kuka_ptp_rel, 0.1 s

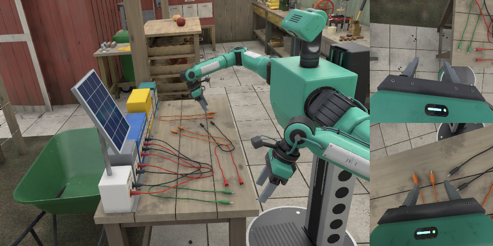R joints 89 82 -95 109 104 -104 -139, 398 -474 918, -42 8 -90, 21 98 0, 66. L joints 129 105 -108 135 90 -87 17, 397 448 1034, 41 -10 -91, -25 -97 0, 66. Torso joints 585. Base. Camera 661 1137 1610, -8 -90 -44, -99 12 -8

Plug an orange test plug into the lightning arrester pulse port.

R: PTP_REL {A1 -0.50, A2 -0.02, A3 -0.23, A4 0.16, A5 -0.35, A6 0.57, A7 -0.22}
